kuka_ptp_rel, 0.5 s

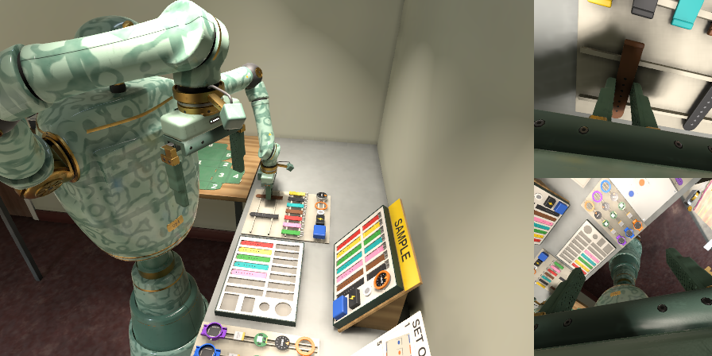R joints 142 22 -117 73 -89 122 -173, 463 -158 583, 3 0 -100, -10 -99 0, 110. L joints 59 96 -123 112 65 -35 68, 141 498 28, 0 0 -100, 40 -92 0, 21. Torso joints 472. Base. Camera 790 -491 885, -46 70 -55, 83 55 -1

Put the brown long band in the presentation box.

R: PTP_REL {A1 -0.04, A2 -0.01, A3 -0.03, A4 -0.07, A5 -0.01, A6 0.00, A7 -0.07}
L: PTP_REL {A1 1.03, A2 4.13, A3 5.04, A4 6.02, A5 4.78, A6 -7.93, A7 -0.33}
L: GRIP(11.2)
